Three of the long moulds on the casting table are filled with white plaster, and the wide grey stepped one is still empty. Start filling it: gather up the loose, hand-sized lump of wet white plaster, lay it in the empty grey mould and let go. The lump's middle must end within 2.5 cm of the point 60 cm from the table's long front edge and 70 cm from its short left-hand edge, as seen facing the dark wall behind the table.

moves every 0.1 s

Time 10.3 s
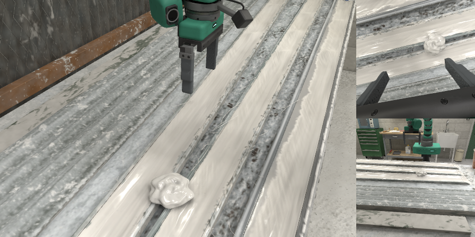C534 R510582410501600500455500411110e558497376

R501499500
R499505496501500503500
R496517488503500506500
R494528481505499510500
R492535477505499512500
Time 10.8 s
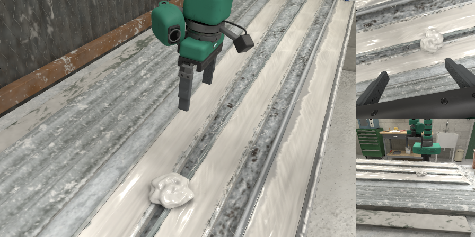C534 R508591405491599505456501410110e561497374

R492538476505499513500
R491539476505499514500
R492540477506499514500
R494541478505499514500
R495542480505499514500
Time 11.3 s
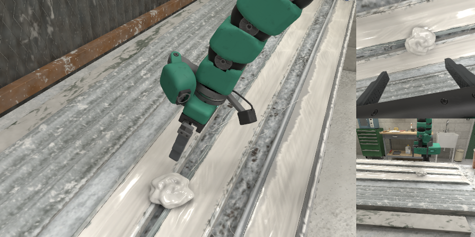C534 R504612393468594515458501409110e562503367

R496542483505499514500
R497539486505499513500
R499533491504499511500
R501522495503499508500
R501510498
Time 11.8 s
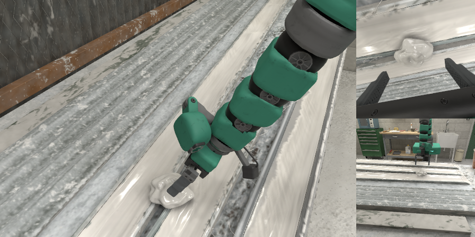C534 R503629388452585522459500409110e556516363

hold
hold
hold
hold
hold
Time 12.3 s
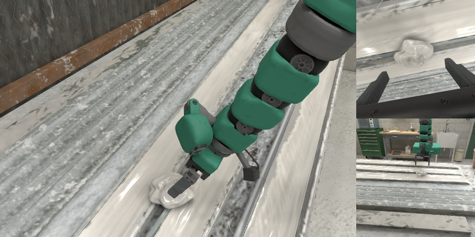C534 R503629388451585522459500409110e556517363

R500497499
hold
hold
hold
R494512504500501500500
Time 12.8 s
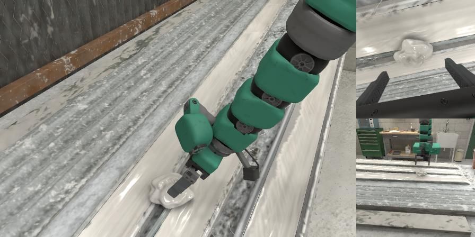C534 R502629388451585522459500409110e556517363

R487526508
R483534509500502500500
R486533508500502500500
R489526506
R493518504
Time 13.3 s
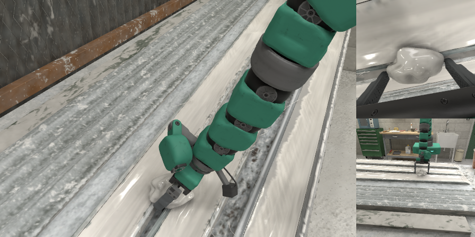C534 R495645393453585523457500410110e545530367

R497508501
hold
hold
R501499500500500500460
R501499500500500500460
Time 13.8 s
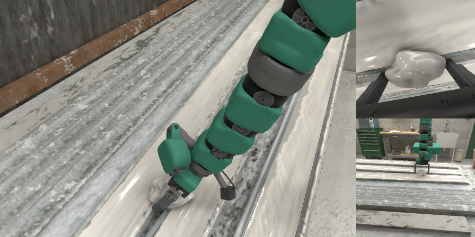C534 R494646393452585523457500410099e544532367

R500499500500500500460
R500499499500500500490
R501499499500500500490
R501499500500500500490
R500498500500500500490
